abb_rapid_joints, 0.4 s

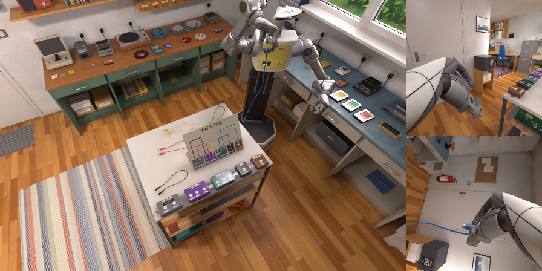R joints 109 46 -25 62 78 -89 -56, 741 -209 819, 78 -8 -62, 14 99 5, 0, tips 18 41 122, 19 60 123, 7 49 68, -11 47 60. L joints 3 41 -6 138 31 -56 58, 562 252 247, 39 -59 -71, -92 -16 -37, 14, tips 16 -29 122, 18 -72 124, 7 -47 80, -11 -44 71. Torso joints 798. Base. Camera 1699 -437 1408, -61 -5 -79, -6 100 -2
T_ROB_R: MoveAbsJ [109.0,46.1,-25.3,61.6,77.7,-89.1,-55.9], vmax, fine, tool0;
T_ROB_R: g_MoveTo 0.0;
T_ROB_R: Set_thumb [18.2,41.4,121.7];
T_ROB_R: Set_index [19.1,60.1,123.3];
T_ROB_R: Set_middle [7.3,49.1,67.7];
T_ROB_R: Set_ring [-11.2,47.1,60.2];
T_ROB_L: MoveAbsJ [3.1,41.3,-6.4,138.5,31.3,-55.7,58.2], vmax, fine, tool0;
T_ROB_L: g_MoveTo 14.4;
T_ROB_L: Set_thumb [16.1,-29.1,122.2];
T_ROB_L: Set_index [17.7,-72.4,123.6];
T_ROB_L: Set_middle [6.7,-47.0,80.2];
T_ROB_L: Set_ring [-10.7,-43.8,71.4];
Set_torso [798.5];
Set_base [0.0,0.0,0.0];

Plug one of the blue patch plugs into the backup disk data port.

T_ROB_R: Set_thumb [14.2,52.5,117.5];
T_ROB_R: Set_index [20.8,49.4,117.7];
T_ROB_R: Set_middle [7.4,49.1,67.8];
T_ROB_R: Set_ring [-11.2,47.0,60.3];
T_ROB_L: g_MoveTo 14.1;
T_ROB_L: Set_thumb [15.8,-29.2,122.2];
T_ROB_L: Set_index [17.5,-71.6,123.8];
T_ROB_L: Set_middle [7.1,-47.5,80.9];
T_ROB_L: Set_ring [-10.7,-43.8,71.3];
Set_base [62.9,74.1,-5.2];
